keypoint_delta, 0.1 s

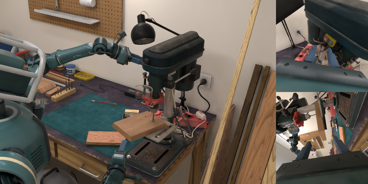R -29 822 1103, 17 0 99, 0 100 0, 72. L 39 556 1437, 92 37 14, 13 3 -99, 34. Camera 1008, 1 45 89, 100 -3 0

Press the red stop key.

R500500500 L515501506496499533505501466
